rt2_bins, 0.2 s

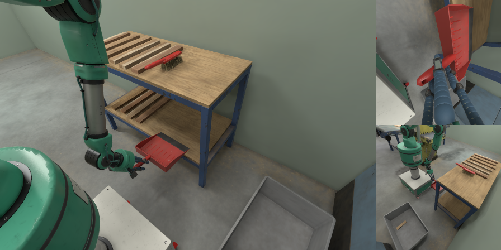R 438 82 464, 52 -1 -85, 75 48 46, 32. Camera 178 -434 1274, 56 43 -71, 59 -81 -3

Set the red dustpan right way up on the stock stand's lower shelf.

0 135 134 129 126 126 133 255
